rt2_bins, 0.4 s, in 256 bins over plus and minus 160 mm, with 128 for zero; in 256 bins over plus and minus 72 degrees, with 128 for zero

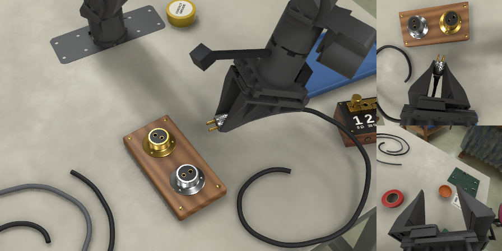R 303 -344 131, 76 45 -47, 63 -68 37, 75. L 354 368 45, 6 -43 -90, -97 17 -14, 23. Camera 781 106 696, -54 26 -80, 45 89 -2

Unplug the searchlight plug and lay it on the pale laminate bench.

0 128 128 128 128 128 128 0 129 122 108 126 129 129 211
